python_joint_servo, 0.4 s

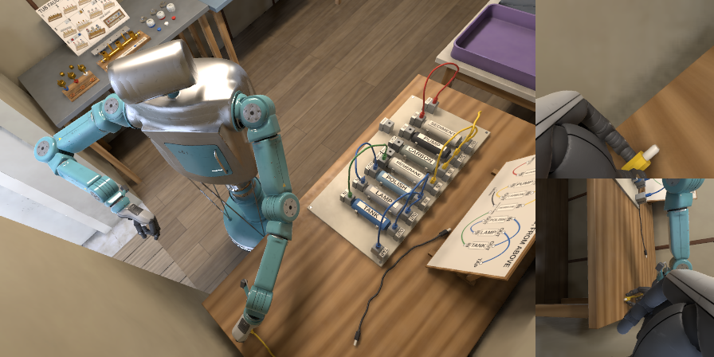R joints 73 65 -83 136 56 -43 -22, 406 -144 193, 54 0 -84, 0 100 0, 17, tips 15 24 124, 15 70 125, 6 44 74. L joints 51 18 -32 47 51 -51 -28, 636 223 15, 1 0 -100, -86 51 -1, 3, tips 15 -33 124, 16 -59 126, 7 -44 72. Torso joints 361. Base. Camera 623 520 1147, -43 -25 -87, -17 96 -20
right.servo_j([1.270, 1.128, -1.445, 2.366, 0.981, -0.746, -0.383])
right.gripper.move(0.017)
right.move_thumb(0.015, 0.024, 0.124)
right.move_index(0.015, 0.070, 0.125)
right.move_middle(0.006, 0.044, 0.074)
left.servo_j([0.895, 0.312, -0.560, 0.821, 0.890, -0.891, -0.492])
left.gripper.move(0.003)
left.move_thumb(0.015, -0.033, 0.124)
left.move_index(0.016, -0.059, 0.126)
left.move_middle(0.007, -0.044, 0.072)
torso.move(0.361)
base.move(0.000, 0.000, 0.000)

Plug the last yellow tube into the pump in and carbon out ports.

right.servo_j([1.271, 1.127, -1.445, 2.365, 0.982, -0.746, -0.384])
right.move_index(0.015, 0.069, 0.125)
right.move_middle(0.006, 0.043, 0.074)
left.servo_j([0.895, 0.310, -0.561, 0.814, 0.890, -0.892, -0.495])
left.gripper.move(0.000)
left.move_thumb(0.017, -0.051, 0.118)
left.move_index(0.019, -0.043, 0.120)
left.move_middle(0.007, -0.044, 0.068)
